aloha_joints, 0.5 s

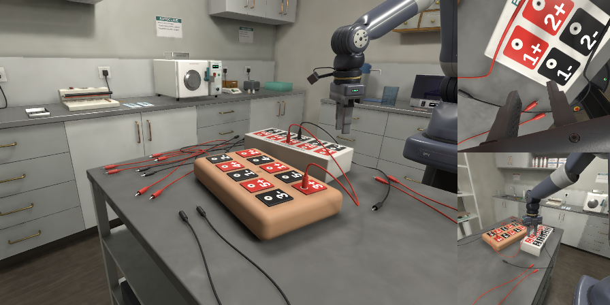R joints 24 36 84 2 64 17, 474 -175 998, -6 5 -100, -66 -75 0, 34. Torso joints 549. Base. Camera 1168 160 1170, -61 -72 -34, -77 64 2
[0.412, 0.633, 1.464, 0.028, 1.122, 0.292, 0.31, 0.549, 0.000, 0.000, 0.000]

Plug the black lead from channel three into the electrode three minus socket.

[0.388, 0.685, 1.392, 0.158, 1.251, 0.609, 0.31, 0.549, 0.000, 0.000, 0.000]
